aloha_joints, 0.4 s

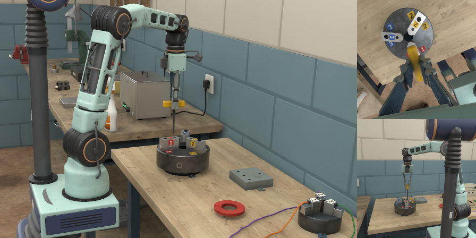R joints -15 10 21 90 -4 81 47, 401 242 262, 0 0 -100, -18 -98 0, 16. Torso joints 293. Base. Camera -259 -1382 690, 37 89 -27, 93 -38 3
[-0.260, 0.175, 0.370, 1.574, -0.063, 1.406, 0.817, 0.12, 0.293, 0.000, 0.000, 0.000]

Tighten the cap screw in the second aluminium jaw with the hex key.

[-0.163, 0.215, 0.438, 1.531, -0.091, 1.418, -0.111, 0.00, 0.293, 0.000, 0.000, 0.000]
